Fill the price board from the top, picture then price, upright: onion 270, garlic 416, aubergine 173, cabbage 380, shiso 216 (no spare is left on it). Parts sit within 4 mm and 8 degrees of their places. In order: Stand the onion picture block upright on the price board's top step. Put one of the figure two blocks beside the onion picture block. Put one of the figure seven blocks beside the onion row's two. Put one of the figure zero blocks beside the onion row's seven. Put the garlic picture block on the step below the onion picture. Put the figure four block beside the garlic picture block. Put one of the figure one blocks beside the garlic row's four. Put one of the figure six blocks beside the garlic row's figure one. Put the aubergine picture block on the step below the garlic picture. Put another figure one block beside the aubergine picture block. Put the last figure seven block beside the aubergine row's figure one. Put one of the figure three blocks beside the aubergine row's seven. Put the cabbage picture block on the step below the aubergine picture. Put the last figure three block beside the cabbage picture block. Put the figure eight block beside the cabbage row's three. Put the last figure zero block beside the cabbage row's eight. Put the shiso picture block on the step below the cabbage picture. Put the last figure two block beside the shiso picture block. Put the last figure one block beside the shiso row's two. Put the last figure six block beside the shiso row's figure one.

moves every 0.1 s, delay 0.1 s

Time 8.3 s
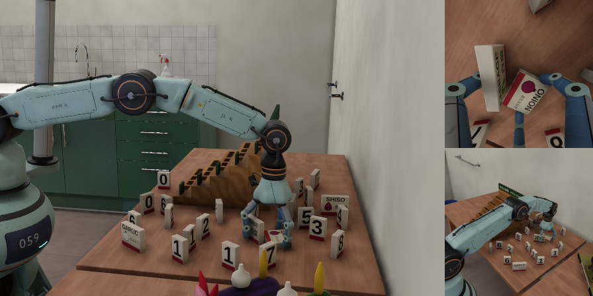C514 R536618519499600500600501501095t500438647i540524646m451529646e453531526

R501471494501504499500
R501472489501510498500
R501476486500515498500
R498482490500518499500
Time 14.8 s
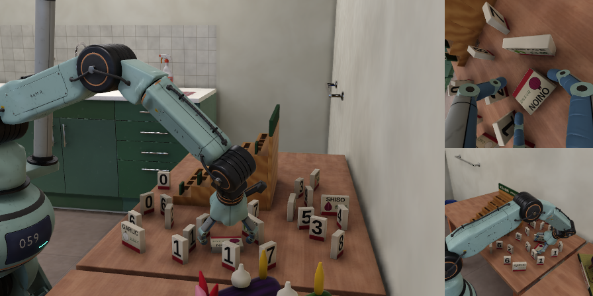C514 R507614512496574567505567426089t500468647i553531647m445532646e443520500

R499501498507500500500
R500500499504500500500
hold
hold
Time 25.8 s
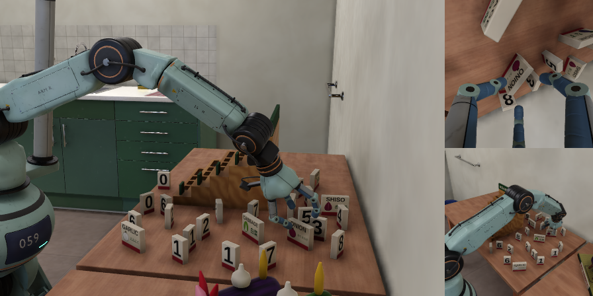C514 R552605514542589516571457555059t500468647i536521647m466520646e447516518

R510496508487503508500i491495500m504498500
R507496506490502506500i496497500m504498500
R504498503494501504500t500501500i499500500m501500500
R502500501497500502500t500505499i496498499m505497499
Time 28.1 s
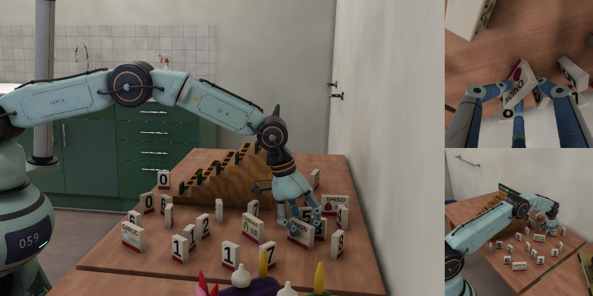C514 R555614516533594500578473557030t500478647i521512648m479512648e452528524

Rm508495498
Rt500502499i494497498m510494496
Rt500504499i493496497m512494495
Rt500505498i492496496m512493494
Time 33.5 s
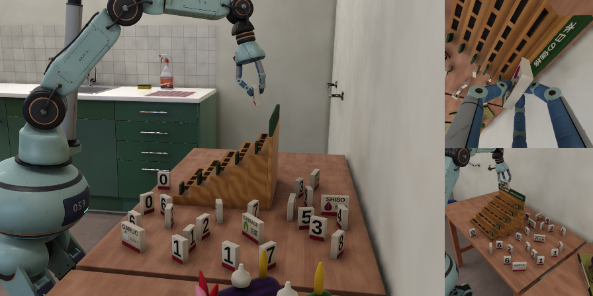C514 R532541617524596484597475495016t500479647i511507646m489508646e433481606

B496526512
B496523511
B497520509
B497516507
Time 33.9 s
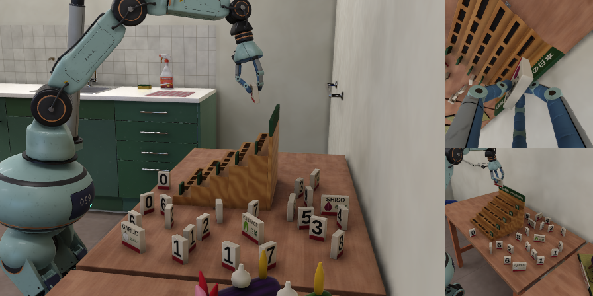C514 R532541633525596485597475498016t500479647i511507646m489508646e433481618

B498512506
B499508504
hold
hold
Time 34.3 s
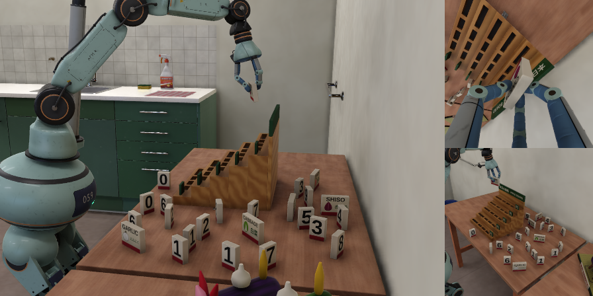C514 R532541638525596485597475499016t500479647i511507646m489508646e433481623

hold
hold
hold
hold
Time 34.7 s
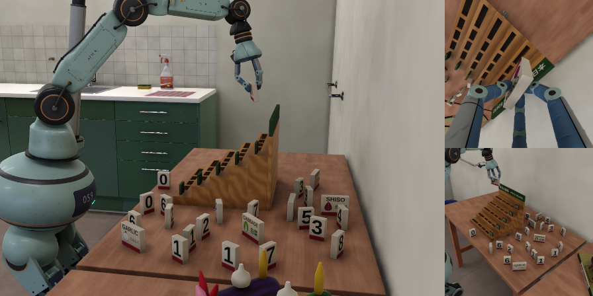C514 R532541638525596485597475499016t500479647i511507646m489508646e433481622

hold
R501501500
R504508501500503500500
R508518502500506500500
R515532503500509499500
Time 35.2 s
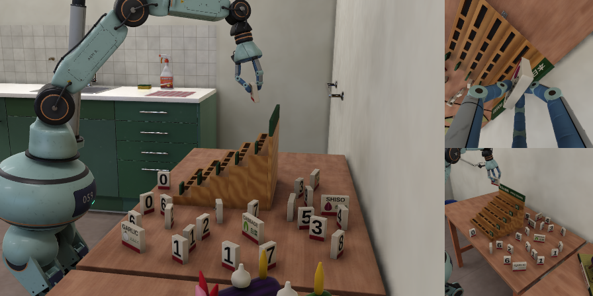C514 R533543638525596485597475496016t500479647i511507646m489508646e435483623

R520542503500512498500
R519546503500512498500
R515542502500509499500
R508532501500505499500
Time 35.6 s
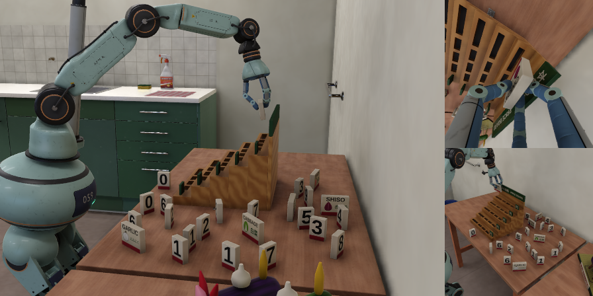C514 R541561639523595481594473481016t500479647i511507646m489508646e444493627

R502521500
R499510500
hold
hold
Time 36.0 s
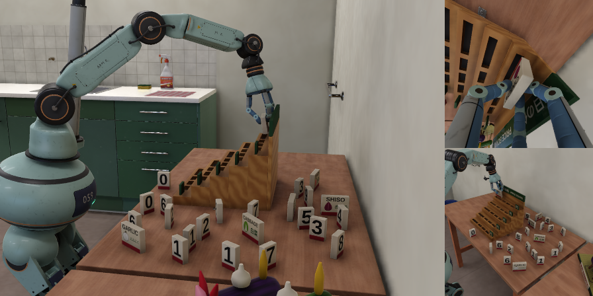C514 R542569639524595480593472478016t500479647i511507646m489508646e445495627

hold
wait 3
R499502499502502503500
R498503498504504505500
R499505498503503504500
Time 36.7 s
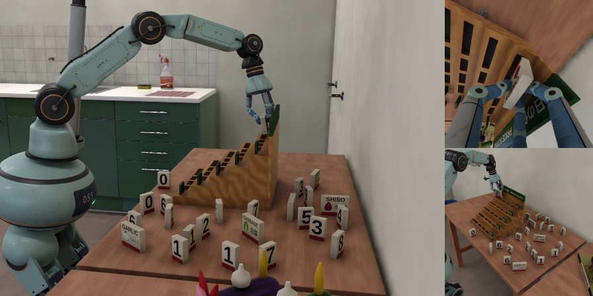C514 R541569639521596482594475475016t500479647i511507646m489508646e447496626

R500505500
R498506499
R497505498
R497504498
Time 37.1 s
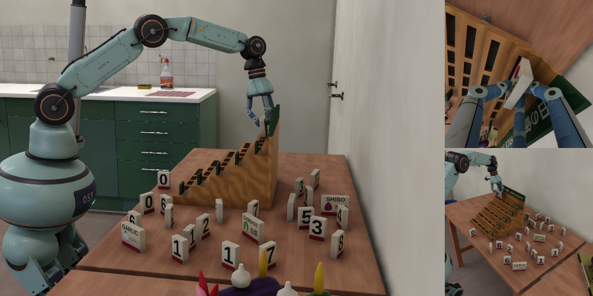C514 R541572638518597483594478473016t500479647i511507646m489508646e447496626

R498504498
R500505499499500502500
R503506501498500504500
R504506503497500505500
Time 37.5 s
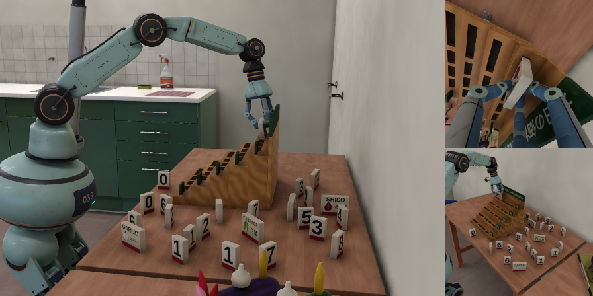C514 R540573638516597482594480474016t500479647i511507646m489508646e449499627

R503505503497500504500
R501503501
R501502500499500501500
R501500500500500501500
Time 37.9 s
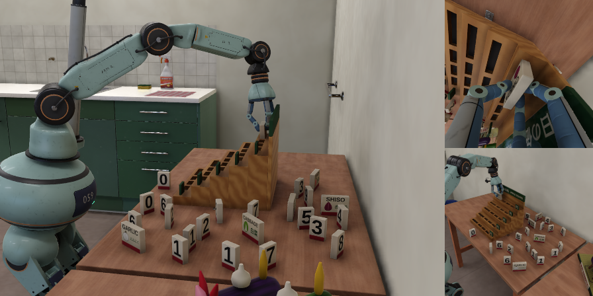C514 R541575639511597479595483474016t500479647i511507646m489508646e451504628

hold
hold
hold
Rt500500499i502500500m498500500
R499500500t500500499i501500500m499500500
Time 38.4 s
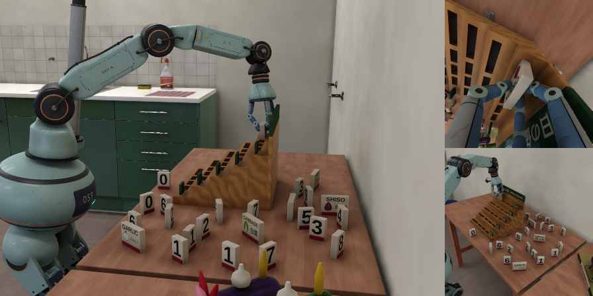C514 R541575639511597479595484474016t500478647i511507646m489509646e452504628

Rt500499500m499500500
Rt500498500i503502500m498501500
Rt500496500i505503500m496502500
Rt500489499i514507500m486507500
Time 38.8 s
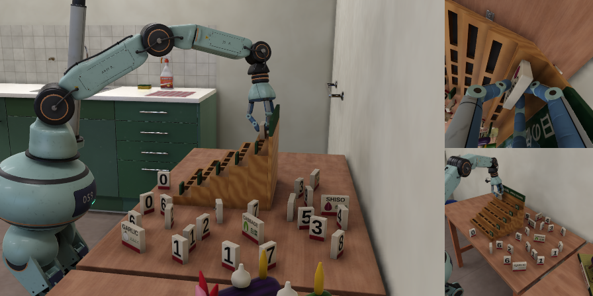C514 R541575639511597479595484474020t500476647i512508646m488510646e452504628

Rt500493499m487506500
Rt500498500i509504501m490504501
Rt500502500i505503501m496501501
R501500500i504503501
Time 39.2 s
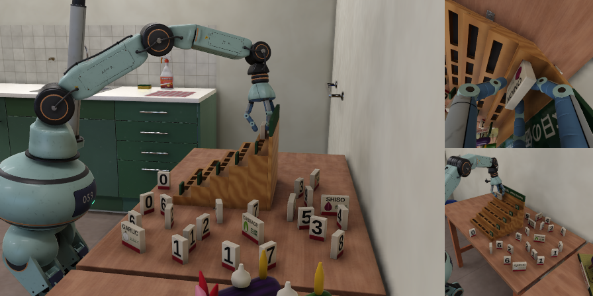C514 R541575639511597479595484474042t500470647i524513646m475515647e452504628

hold
R500500500i503504500
Ri503504500
R500499500
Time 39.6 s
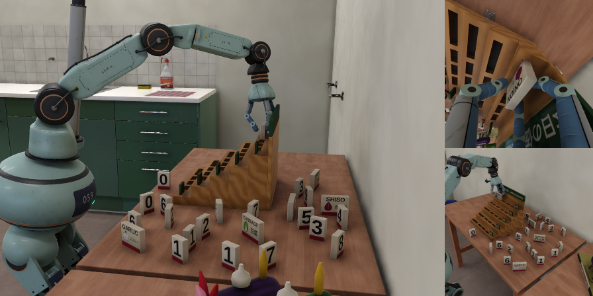C514 R541576639511597479595484474043t500470647i526514647m475515647e451503628

R500497500
R500490500
R500483500
R498480495i500502500
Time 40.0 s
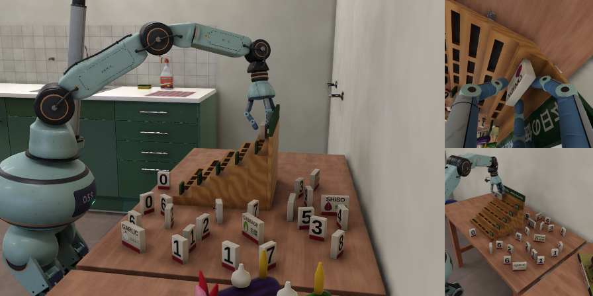C514 R541572639511597479595484475044t500470647i528515647m475515647e451503628

R494481488501501501500i499502500
R488486474502502501500
R483492462503503500500i498499500
R479497454503503500500i499498500
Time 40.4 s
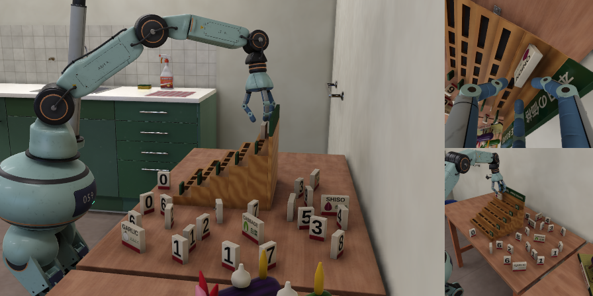C514 R536566629510598481595485472044t500470647i527517647m475515647e445493622

R479500451503503501500i499498500
R480504450503503501500
R481507450503503501500
R480509450503503501500
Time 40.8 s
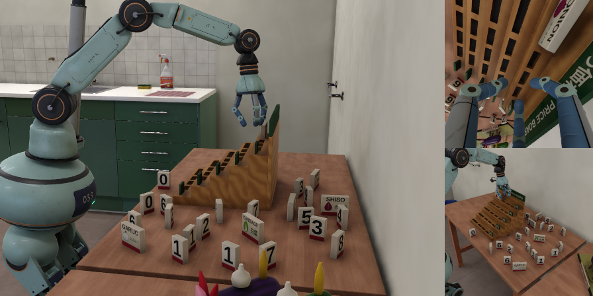C514 R527567607509599486594487467043t500470647i526515647m475515647e438484611

R480511451502503502500
R481513452502503502500
R482514452503503501500
R482515452503503501500
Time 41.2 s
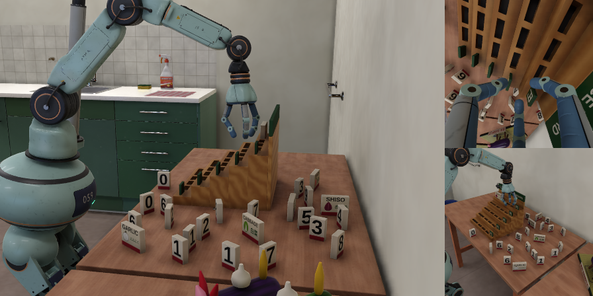C514 R518573586506599490592490463043t500470647i526515647m475515647e433481602

R481517453502504501500
R482519453502504502500
R483520454502503502500
R483522454502503501500
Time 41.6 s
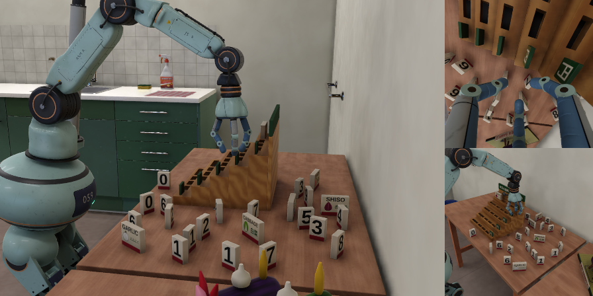C514 R509582563503600494590494457043t500470647i526515647m475515647e433482593

R482522454502503501500
R482522454502503501500
R483524455502503501500
R484524456502503502500
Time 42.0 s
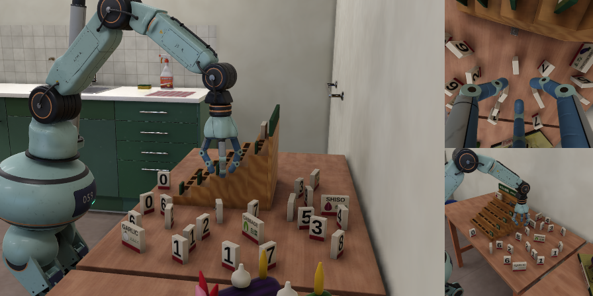C514 R502591546502600497588497453043t500470647i526515647m475515647e434486583

R483525456502503502500
R485523460501502501500
R487520466501502501500
R490515475
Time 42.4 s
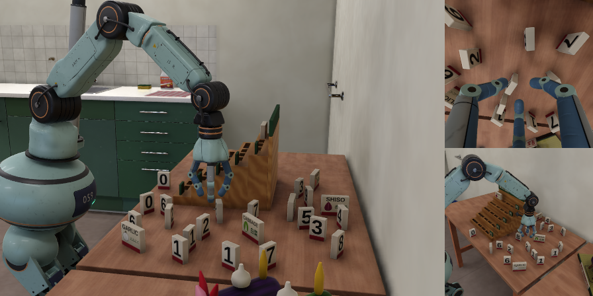C514 R496601529500600500587500450043t500470647i526515647m475515647e436493572

R493510483500501500500
R497505492
hold
hold
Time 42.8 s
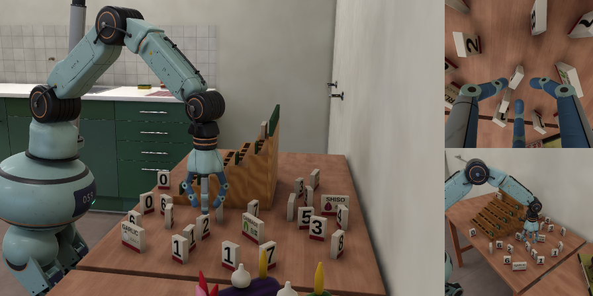C514 R494604524500600500586500449043t500470647i526515647m475515647e436495569

hold
hold
R499507500
R499514499
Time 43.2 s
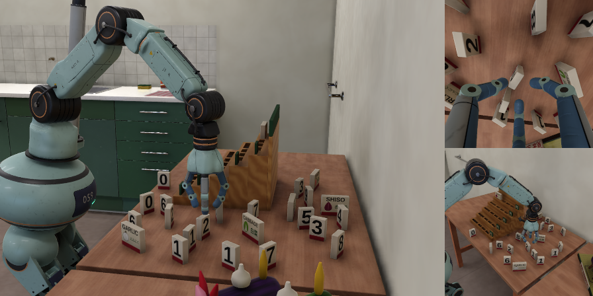C514 R494605524500600500586500449043t500470647i526515647m475515647e436495569

R499520499500501500500
R500521499
R500518500
R500513500
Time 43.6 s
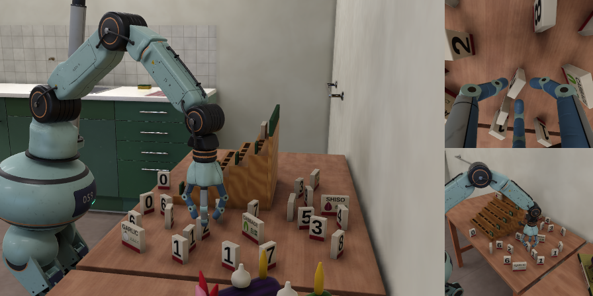C514 R493613524500600500586500449043t500470647i526515647m475515647e439499567

R500507500
R500502500
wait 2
Rt500509500i491495500m509494500
Ri492495501m508495501
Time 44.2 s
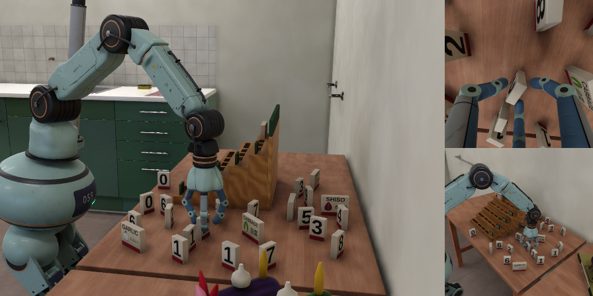C514 R493615524500600500586500449040t500472647i524514647m476514647e439500567

Rt500507500i492495501m509494500
Ri493496500m507496499
hold
Rm505497499
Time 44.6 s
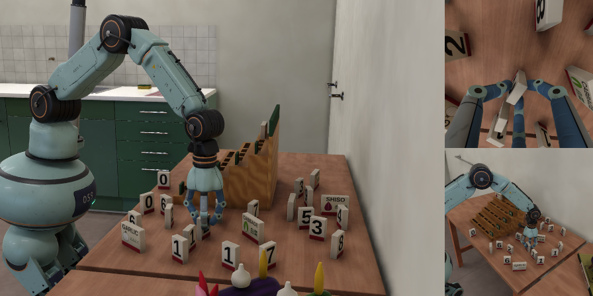C514 R493615524500600500586500449023t500478647i516509648m484510647e439500567

Rt500502499m507495498
Rt500503498i497498498m508494497
Rt500504498i498498499m508494496
Rt500505498i499499500m507494496
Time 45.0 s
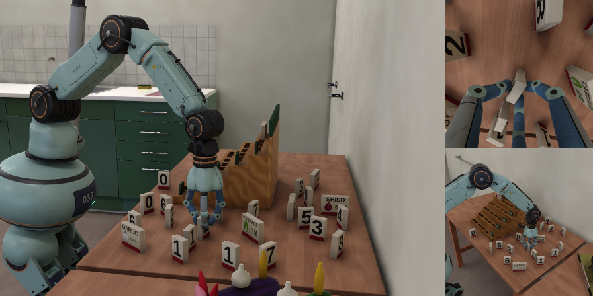C514 R493615524500600500586500449019t500478647i513508647m487508647e439500567

Rt500506498m506494495
hold
R500499500
R500492500
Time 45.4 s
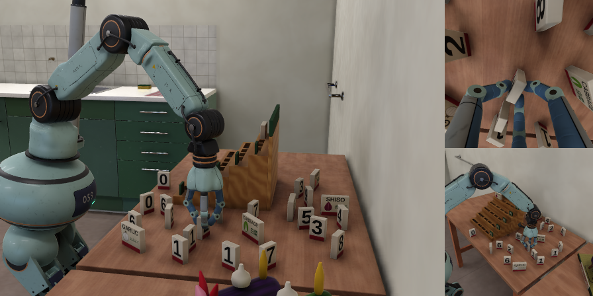C514 R493615524500600500586500449018t500478647i513508647m488508646e439500567

R501483501
R504474507500499500500
R507468515501498500500
R512466525501497499500
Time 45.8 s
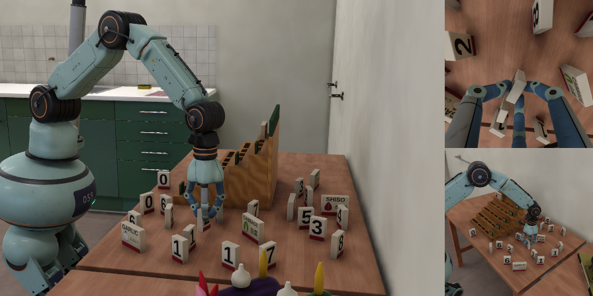C514 R495606526500600500586500450018t500478647i513508647m488508646e437495570

R516464533501497498500
R518464537501496498500
R518465538502496498500
R519465538502496498500
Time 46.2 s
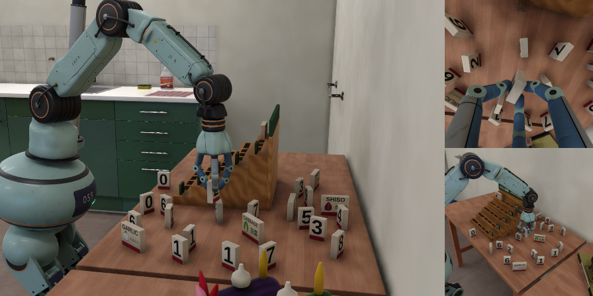C514 R502589542503600502589498455018t500478647i513508647m488508646e434487580

R519466538502496498500
R519468539502496498500
R520470541501496498500
R520474542501496498500
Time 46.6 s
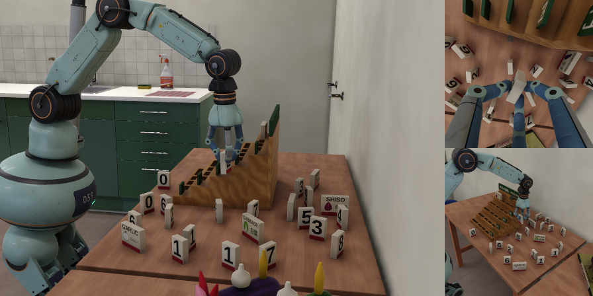C514 R510576557505600504591497459018t500478647i513508647m488508646e432482588

R520477543502495498500
R520481545502495498500
R520485548501496498500
R521489549501496497500
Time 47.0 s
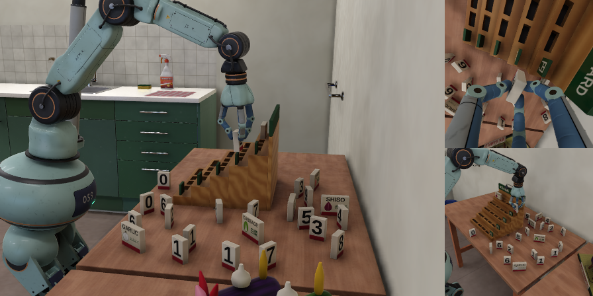C514 R519567577508600506594494466018t500478647i513508647m488508646e433482596

R521492549501496497500
R521495549501496497500
R521497548502496497500
R522499548502496498500
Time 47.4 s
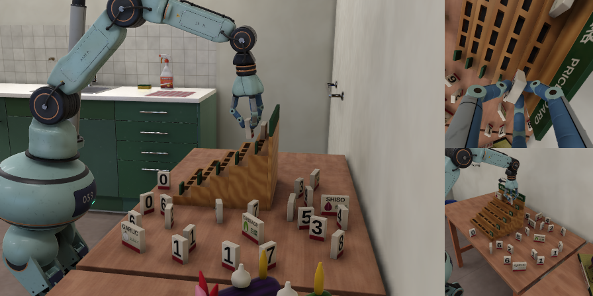C514 R528564598512599507595491471018t500478647i513508647m488508646e437484603

R521500547501496498500
R517504540501497497500
R513507530501497498500
R507510516
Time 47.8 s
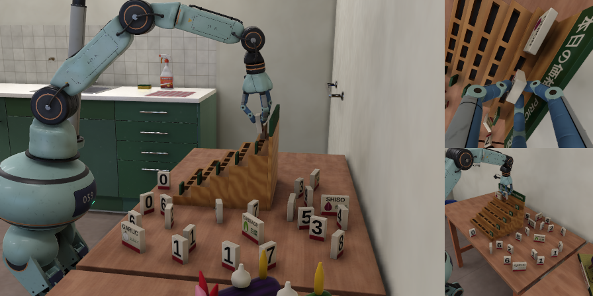C514 R537565617514599509596488476018t500478647i513508647m488508646e443489610

R503513506
R501508501500500499500
hold
hold
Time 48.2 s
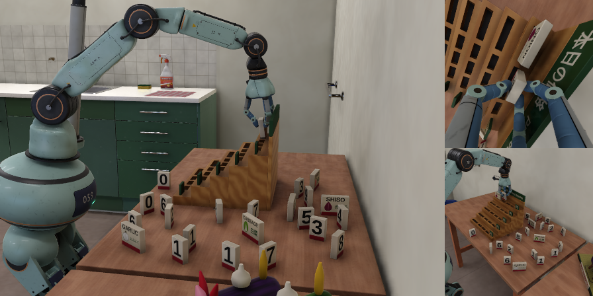C514 R538568620515598509597488477018t500478647i513508647m488508646e444490610

hold
hold
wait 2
R499503499503500501500
R499506498506500501500
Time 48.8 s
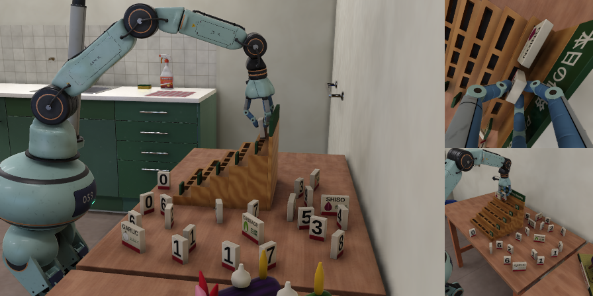C514 R538568620515598510597488477018t500478647i513508647m488508646e444490610

R499507498
R499506499
R498505499
R497505498
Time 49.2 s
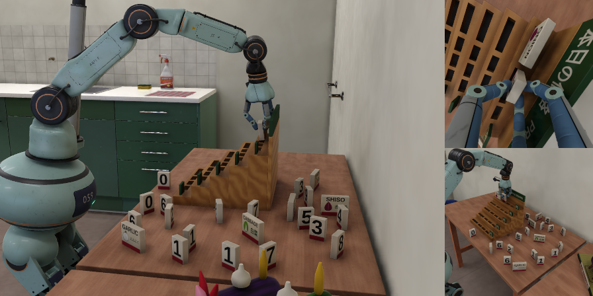C514 R538571619514598515597490477018t500478647i513508647m488508646e444491609

R497504498
R498504498500500501500
R500505500498500503500
R503506503495501505500
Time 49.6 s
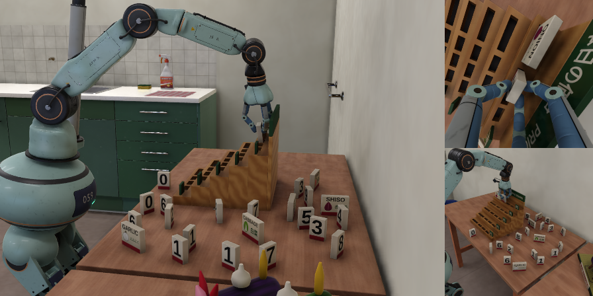C514 R536573618513598514597491477018t500478647i513508647m488508646e445491609

R504506504494501505500
R503504504494501504500
R502502502496500503500
R502502501498500502500
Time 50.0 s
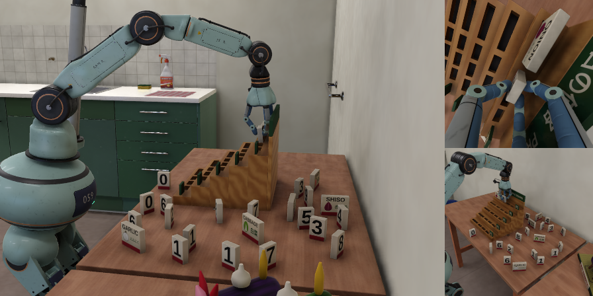C514 R538575620506600506597495476018t500478647i513508647m488508646e449497612

hold
hold
Rt500501500i500501499m497500502
Rt500502500m495500503
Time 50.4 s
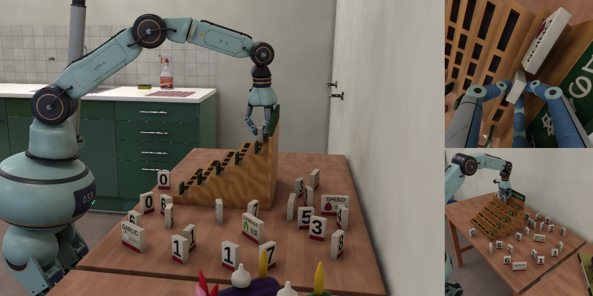C514 R538576620505600505597496476019t500478647i513507647m487508647e450497612

Rm496500502
Rt500501499m500499499
R500501500t500499500i501500501m501499498
R499501500t500497500i504501501m499501499
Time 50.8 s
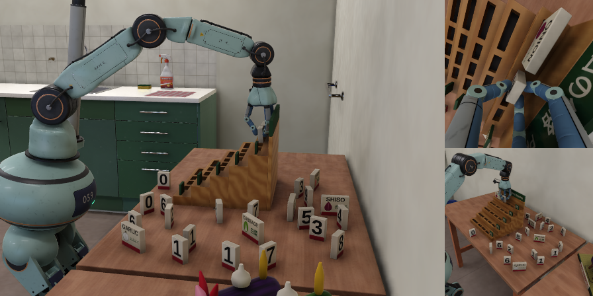C514 R538576620505600505597496476020t500477647i513508646m487509646e449497612

R499500500t500495500i505503501m497502500
R499499500t500489499i513507500m487507500
R499497501t500494499i510506499
R500490501t500498499i509506499m491504500
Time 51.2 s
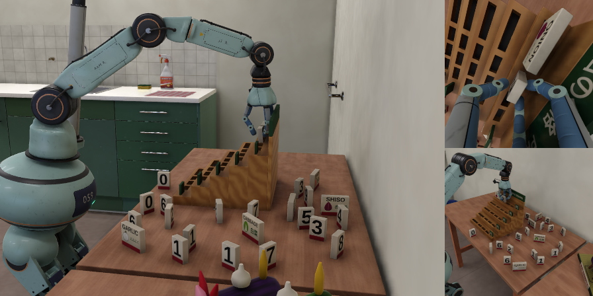C514 R537575620505600505597496476039t500469646i522511647m478514646e449497612

R500484499t500502500i506505499
R499480496i505505500
R497481490501501499500i503505501
R491486476502502499500
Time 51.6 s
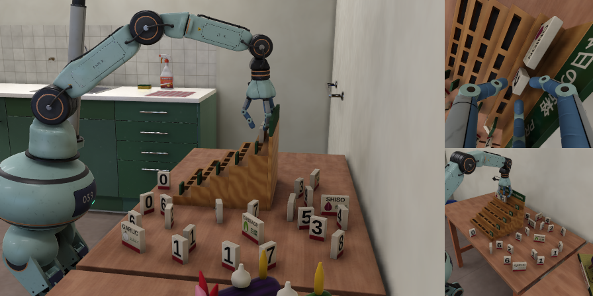C514 R536568618506600505597495476044t500470646i528516646m475515646e447494611

R485491463503503498500i499501500
R484495454503504497500i498498500
R484498450503504497500
R485501449503504498500
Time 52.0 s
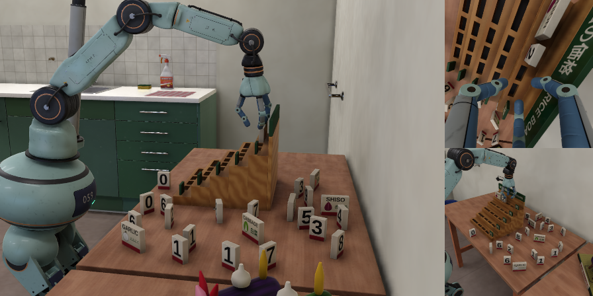C514 R529566597511599510595493470044t500470646i526515647m475515646e439486602

R485502449503504498500i499499500
R486504449503504498500
R487506450503505499500
R490514452503505500500
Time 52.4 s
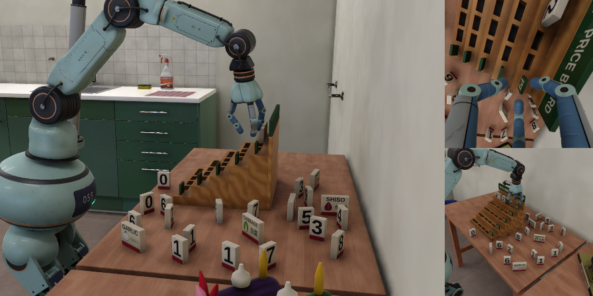C514 R523568575514598514593492463043t500470646i526515647m475515646e435483593

R493523455502505501500
R498533461502505502500
R504540469501505502500
R508546474501504503500
